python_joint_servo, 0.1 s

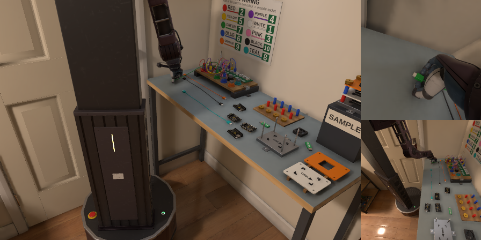R joints -7 13 -1 76 3 -33 17, 396 -258 799, 0 0 -100, 98 -21 0, 11, tips 15 22 91, 15 56 92, 5 36 62, -8 34 55, -18 33 50. Torso joints 886. Base. Camera -1058 -228 1446, 85 -4 -53, -4 -100 1
arm.servo_j([-0.115, 0.232, -0.018, 1.321, 0.059, -0.574, 0.292])
arm.gripper.move(0.011)
arm.move_thumb(0.015, 0.022, 0.091)
arm.move_index(0.015, 0.056, 0.092)
arm.move_middle(0.005, 0.036, 0.062)
arm.move_ring(-0.008, 0.034, 0.055)
arm.move_little(-0.018, 0.033, 0.050)
torso.move(0.886)
base.move(0.000, 0.000, 0.000)

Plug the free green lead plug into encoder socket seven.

arm.gripper.move(0.006)
arm.move_thumb(0.015, 0.025, 0.091)
arm.move_index(0.016, 0.050, 0.092)
arm.move_little(-0.017, 0.033, 0.049)
